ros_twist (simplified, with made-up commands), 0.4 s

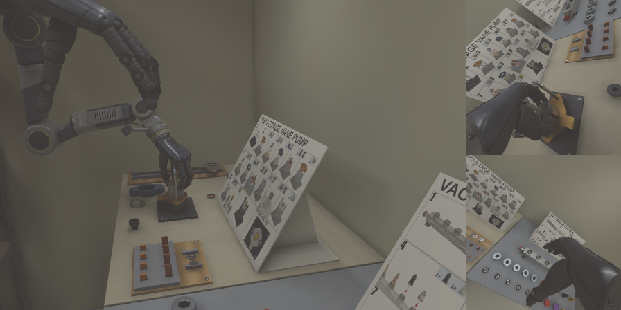R 328 -495 1254, 0 0 -100, 100 0 0, 96, tips 15 -12 123, 21 106 124, 4 106 125, -13 107 122, -28 104 102. L 444 89 933, 0 0 -100, -71 70 0, 38, tips 15 -20 124, 24 -73 125, 5 -73 125, -11 -43 56, -22 -41 51. Base. Camera 383 -959 1308, 21 94 -27, 97 -22 -2

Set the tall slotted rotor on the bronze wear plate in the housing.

right_twist: {linear: {x: 0.000, y: 0.000, z: 0.000}, angular: {x: 0.00, y: 0.00, z: 0.00}}
right_gripper: {position: 0.096}
right_thumb: {thumb_x: 0.000, thumb_y: 0.000, thumb_z: 0.000}
right_index: {index_x: 0.000, index_y: 0.000, index_z: 0.000}
right_middle: {middle_x: 0.000, middle_y: 0.000, middle_z: 0.000}
right_ring: {ring_x: 0.000, ring_y: 0.000, ring_z: 0.000}
right_little: {little_x: 0.000, little_y: 0.000, little_z: 0.000}
left_twist: {linear: {x: 0.000, y: 0.000, z: -0.002}, angular: {x: 0.00, y: 0.00, z: 0.00}}
left_gripper: {position: 0.045}
left_thumb: {thumb_x: -0.007, thumb_y: 0.085, thumb_z: 0.023}
left_index: {index_x: 0.005, index_y: -0.051, index_z: 0.010}
left_middle: {middle_x: -0.002, middle_y: -0.051, middle_z: 0.014}
left_ring: {ring_x: 0.000, ring_y: 0.000, ring_z: 0.000}
left_little: {little_x: 0.000, little_y: 0.000, little_z: 0.000}
cmd_vel: {linear: {x: 0.000, y: 0.000}, angular: {z: 0.000}}
